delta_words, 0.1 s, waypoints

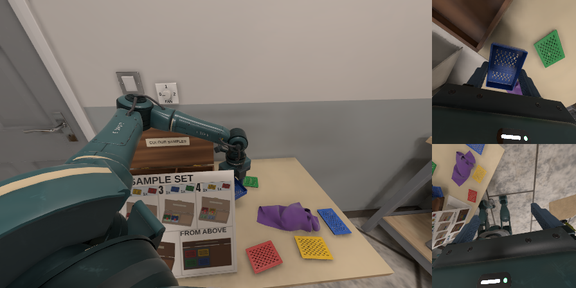R 370 93 39, 0 100 0, 77 0 -64, 110. L 68 445 388, 1 100 0, 86 -1 51, 64. Base. Head 40 33. Camera 546, 0 55 84, 100 0 0

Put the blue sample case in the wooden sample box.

R right 0 L left 6 up 5 away 5 ccw 7 close 8 B500500500 E499500
